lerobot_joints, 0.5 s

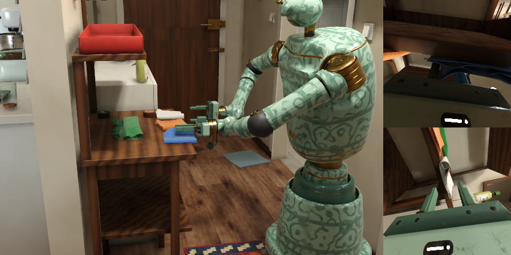R joints 23 74 -64 116 -52 -72 64, 497 -374 784, 100 0 0, 0 -2 100, 49. L joints 73 -4 -104 76 -2 -99 -49, 609 -104 811, 99 -11 0, 11 99 12, 29. Torso joints 199. Base. Camera 848 1419 1324, -18 -93 -31, -98 19 0
{"right_j1.pos": 22.9, "right_j2.pos": 74.3, "right_j3.pos": -63.6, "right_j4.pos": 115.9, "right_j5.pos": -51.7, "right_j6.pos": -71.9, "right_j7.pos": 63.9, "right_grip.pos": 44, "left_j1.pos": 72.7, "left_j2.pos": -4.2, "left_j3.pos": -103.8, "left_j4.pos": 76.0, "left_j5.pos": -1.5, "left_j6.pos": -99.2, "left_j7.pos": -49.3, "left_grip.pos": 26, "t1.pos": 199.4, "forward.pos": 0.0, "left.pos": 0.0, "turn_left.pos": 0.0}

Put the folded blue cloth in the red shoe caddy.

{"right_j1.pos": 22.9, "right_j2.pos": 74.3, "right_j3.pos": -63.6, "right_j4.pos": 115.9, "right_j5.pos": -51.7, "right_j6.pos": -71.9, "right_j7.pos": 63.9, "right_grip.pos": 44, "left_j1.pos": 71.2, "left_j2.pos": -7.1, "left_j3.pos": -101.8, "left_j4.pos": 72.9, "left_j5.pos": -2.9, "left_j6.pos": -97.9, "left_j7.pos": -45.3, "left_grip.pos": 26, "t1.pos": 199.4, "forward.pos": 0.0, "left.pos": -0.1, "turn_left.pos": 0.0}
